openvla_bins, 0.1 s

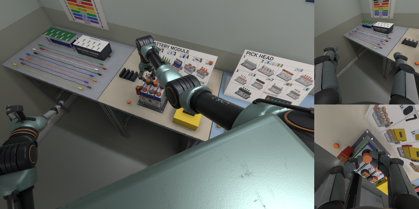R -54 -150 835, 0 52 85, 90 -37 22, 15, tips 0 -17 145, 12 14 146, -12 15 146. L -445 8 522, -40 -53 75, 91 -15 38, 126, tips 0 75 145, 12 -74 147, -12 -74 147. Base. Camera 800, 0 -51 -86

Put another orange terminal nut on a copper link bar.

128 128 128 128 150 165 1 128 128 128 128 128 128 128 128 128 128 128 128 128 128 128 255 128 128 128 128 128 128 128 128 128 128 128 128
